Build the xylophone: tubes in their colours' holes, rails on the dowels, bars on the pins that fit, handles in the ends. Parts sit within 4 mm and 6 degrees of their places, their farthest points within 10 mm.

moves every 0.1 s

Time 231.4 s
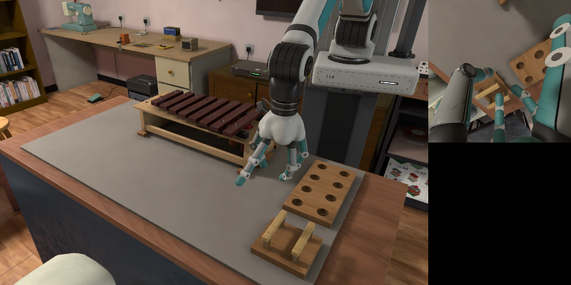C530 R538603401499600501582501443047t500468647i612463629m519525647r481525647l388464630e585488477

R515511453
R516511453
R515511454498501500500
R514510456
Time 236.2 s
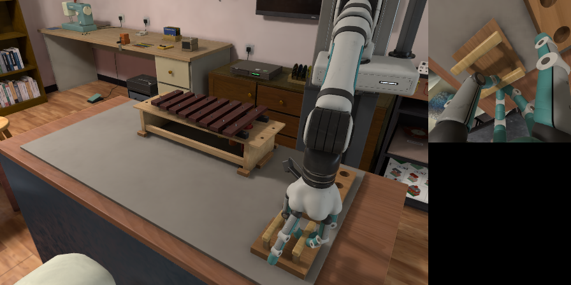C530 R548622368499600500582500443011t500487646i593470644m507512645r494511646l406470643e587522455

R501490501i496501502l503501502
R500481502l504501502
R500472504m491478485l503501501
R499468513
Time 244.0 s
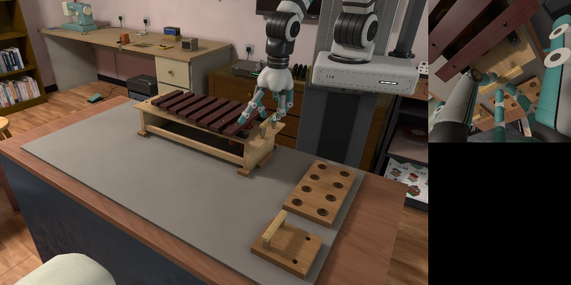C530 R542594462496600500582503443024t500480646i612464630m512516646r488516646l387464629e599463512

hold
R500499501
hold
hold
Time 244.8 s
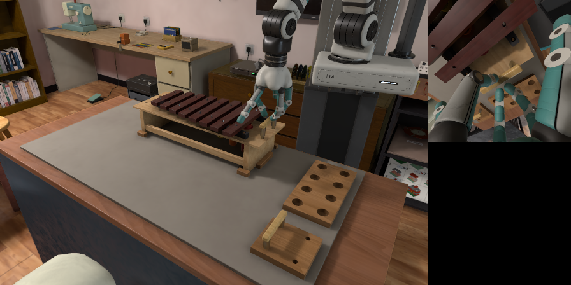C530 R542594462500600500582500443017t500484647i612464629m509513647r490514646l387464629e598463512

Rt500505500m497496500r503496500
Rt500505500m497496500r502496500
Rt500505500m497496500r503496500
R500501501t500505500m497495500r503496500
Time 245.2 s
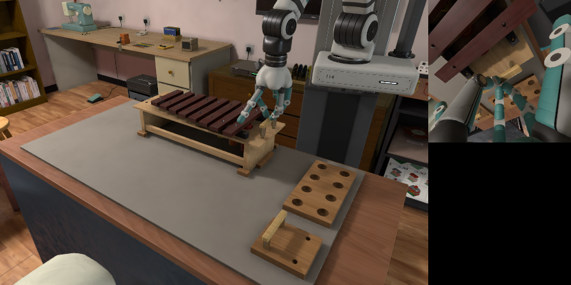C530 R542594462500600500582500443007t500489647i612464629m507510647r492510647l387464629e598463512

R500504501t500505500m497495500r504496500
R500507501t500505500m496494502r504495501
R500510501t500503500m495496502r505495502
R500513502t500505497i498500502m496498497r504498497l502500501
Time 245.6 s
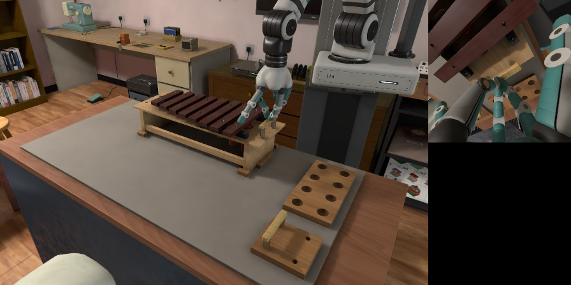C530 R542594461500600500582500443000t500491649i612464629m505502649r494505649l387464629e598463511

R500516502t500508496i495502505m495498498r505497496l503501503
R500519502t500508496m495499498r504499497l504501504
R499519502t500508496i497501503r505499498l506502505
R499517502t500517490m490492494r510491493l503501503
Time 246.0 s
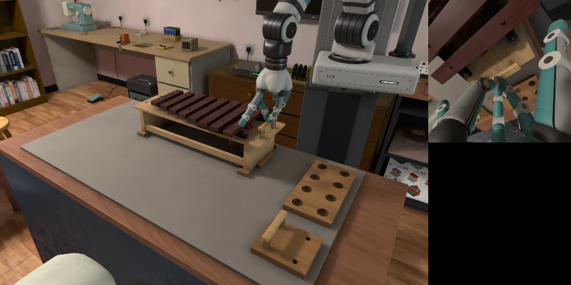C530 R542596461499600499582500443000t500491649i608465634m505500648r493504648l391465633e597464510

Rt500528481i498500501m484484486r517483485l503501503
Rt500534474i496501503m480479480r520478479l506502504
Ri494502504l505502504
Rt500532475i496501503m480479481r519481481l505502503
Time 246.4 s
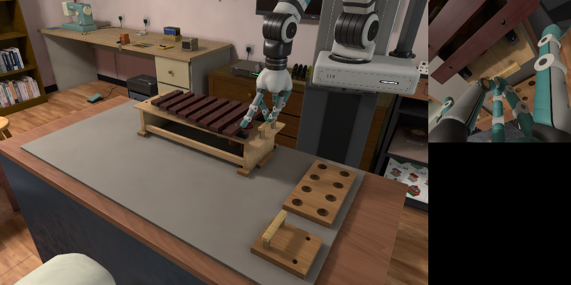C530 R542596461500600500582500443000t500492648i602467638m505500648r494501647l399467639e597464510

hold
Ri501500499m481480481l499500499
Rt500531476
R499515502m481481481r518483482
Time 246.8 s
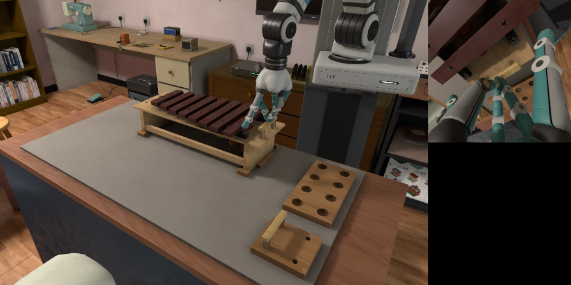C530 R542596461500600499582500443000t500492648i597468642m505500649r494501647l404469642e597464510

R499510502i503499498m481480481r518482482
R499506502t500528479i501500499m483483484r516484484l498499499
R499502502t500522484i499500501m486488488r513489488l501500501
R500500502t500516490i497501502m490493493r510493493l503501502
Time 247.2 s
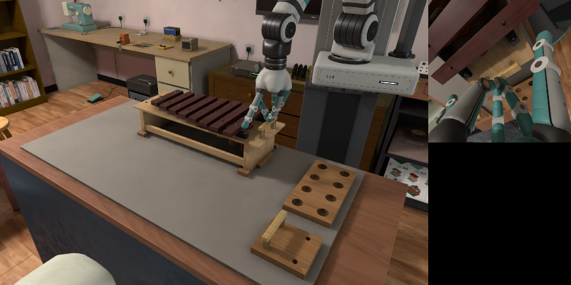C530 R542596461500600500582500443000t500493648i595469643m505501649r494501647l403469642e597464511

Rt500508494i497501502m494498496r506498497l504501502
Rt500504497i502499499m496501498r504501499l499499499
Rt500504497i507498496l493498495
Rt500504497i509497494
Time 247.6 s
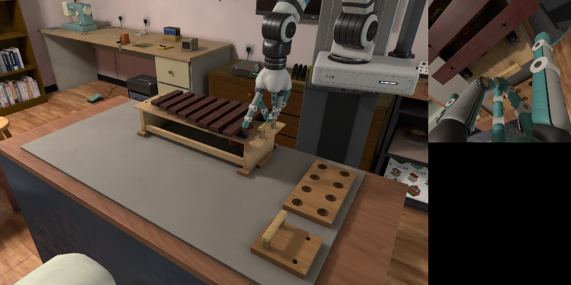C530 R542596462500600500582500443000t500492647i595469643m506503649r493504648l405469643e598464511

Ri509497493
Rm496500499
Ri504499497
Rr504499498
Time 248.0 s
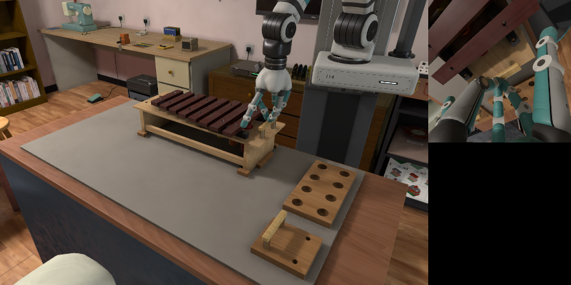C530 R542596462500600500582500443000t500492647i601467639m506503649r493504648l400468639e598464511

Ri505498496l499499499
hold
hold
R500500501t500501498i503499497m498502499r502501499l498499498
R500499501t500493500i507498494m503509501r497508500l493498495
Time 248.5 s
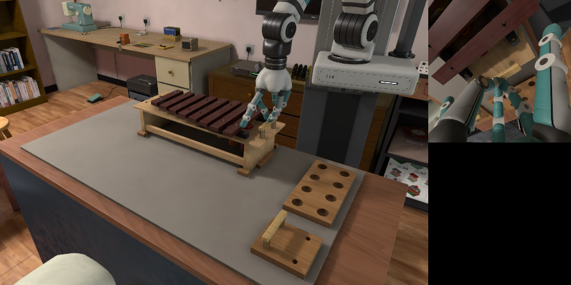C530 R542596462500600500582500443000t500492646i604466637m506504649r493505647l398467638e598464511

Rt500485500m508516499r492516501l490497492
Rt500485501i506498495m509517501r491515501l490497492
Rt500490500m506511498r494509499
Ri504499496m503505499r498503499
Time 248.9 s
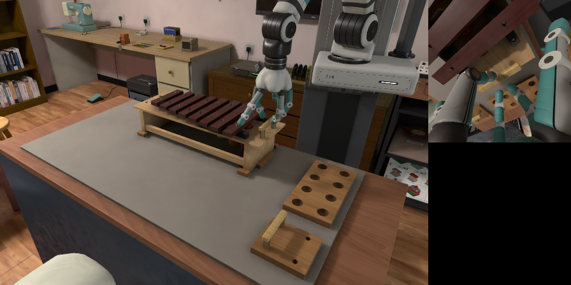C530 R542596462500600500582500443031t500477646i610464632m513519648r486518647l387463629e598463511

Rt500500499m500500498r501500499
R500495501t500498500i503499497m502502499r499502500
R500490501t500494501i503499498m504504500r497505500
R500484497t500491501m506507500r495508500
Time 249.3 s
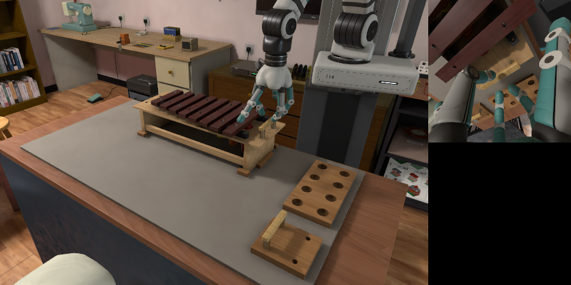C530 R542593462500600500582500443037t500473647i611464631m516522647r485521647l387463629e599463512

R499479491i503499497m504506500r496506500
R498485477
R497497463t500499500m501501500
R495508453
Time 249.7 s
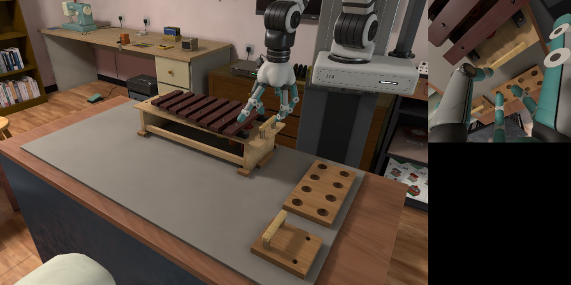C530 R541589449500600500582500443048t500468647i613463629m519526646r481526647l387463629e598464509

R495513450
R495514449
R495514449
R495515449
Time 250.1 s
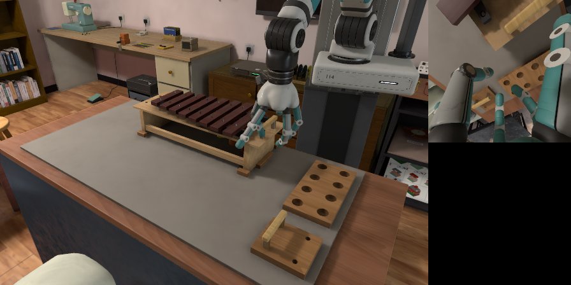C530 R539595426500600501582501443048t500468647i613463629m519526646r481526647l387463629e591473494

R495516449
R496516449
R495516450
R495516450
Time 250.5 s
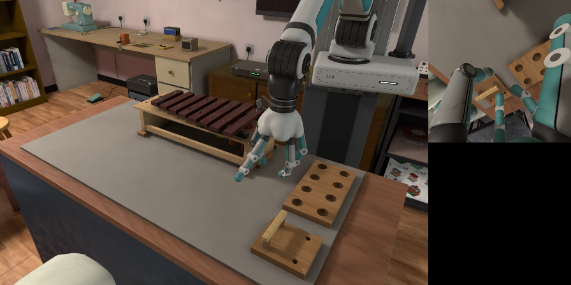C530 R537603403500600501582501443048t500468647i613463629m519526646r481526647l387463629e586486478

R495516450
R496515452
R496514455
R496511465
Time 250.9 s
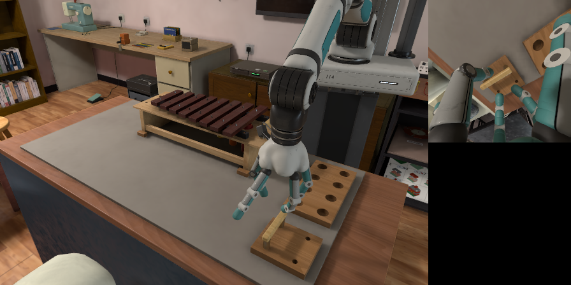C530 R535610382500600501582501443048t500468647i613463629m519526646r481526647l387463629e582505465

R498507478
R499502489
hold
hold
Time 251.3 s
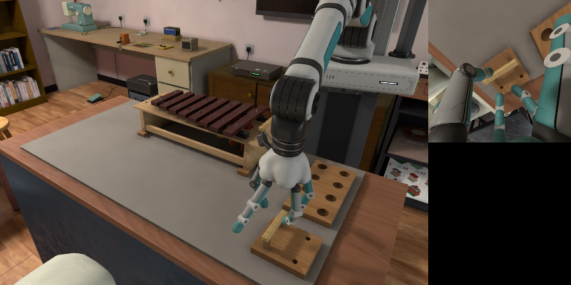C530 R535611378500600500582500443048t500468647i613463629m519526646r481526647l387463629e582513461

hold
hold
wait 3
R500504501t500505500m498498500r502497500
R500510501t500506500m497496500r503496500
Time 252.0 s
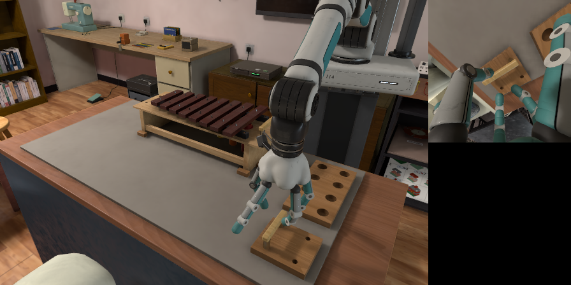C530 R535613378500600500582500443045t500470647i613463629m518525646r482525647l387463629e582513461

R500518501t500506500r503496500
R500522501t500506500m497496500r503495500
R500519502t500506500m497496500r503495500
R500512501t500506500m497496500r503495500
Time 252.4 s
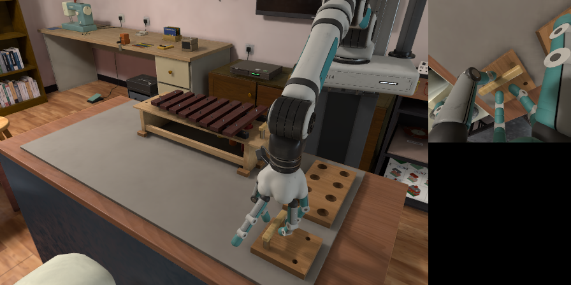C530 R534621378500600500582500443032t500478647i613463629m515520647r485519647l387463629e581518460

R500505501t500506500m497496500r504495500
R500502501t500506500m497496500r504495500
Rt500506500m497496500r504495500
Rt500506499m497496500r504495499
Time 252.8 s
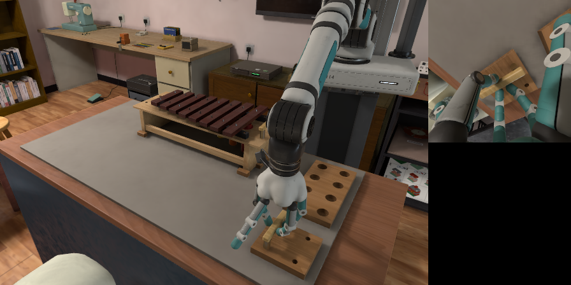C530 R534622378500600500582500443020t500484647i613463629m512516647r489514647l387463629e581519460

Rt500506499m497496500r504495499
Rt500501499m497496500r501499499
Rt500502499m499499499r501498499
Rt500512493i497501502m494492495r506490494l502501501
Rt500523485i494502505m490485489r512482488l504501504
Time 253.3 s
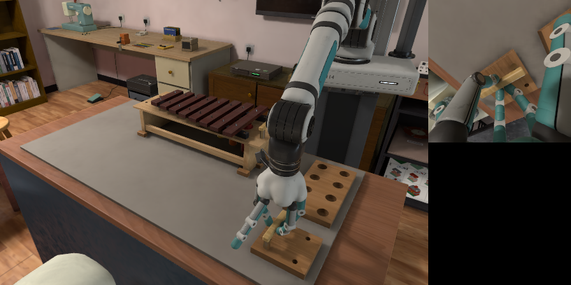C530 R534622378500600500582500443015t500486647i612463629m509514647r491513647l388463630e581519460

Rt500530478i494502505m486479484r515477482l506502505
Ri494502505m488480484l506502505
Rt500528479i494502505m489480485r512477483l506502505
Ri494502505m490480485r511477483l506502505
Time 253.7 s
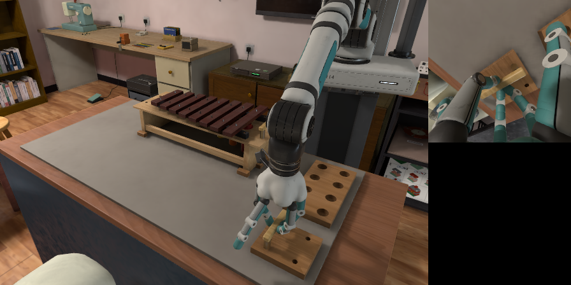C530 R534622378500600500582500443011t500488646i605466635m507513645r494513646l394466635e581519460

Ri494502504l506502504
Ri494502504m491480486l506502504
R501498501i494502504r510477483l506502504
Ri493502504r510476483l507502504
